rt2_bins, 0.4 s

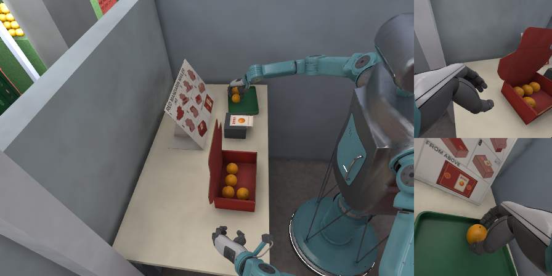R 593 -508 45, 6 -3 -100, 86 -51 7, 53, tips 15 12 125, 21 80 126, 4 80 126. L 543 325 164, -6 -71 -71, -100 9 0, 31, tips 15 -24 124, 21 -70 125, 5 -70 125. Base. Camera 497 624 952, 17 -65 -74, -98 -15 -10

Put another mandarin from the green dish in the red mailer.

0 128 129 120 128 128 128 170 129 134 127 128 125 127 128 127 128 128 128 128 128 128 128 173 128 128 128 128 128 128 128 128 128 128 128 128
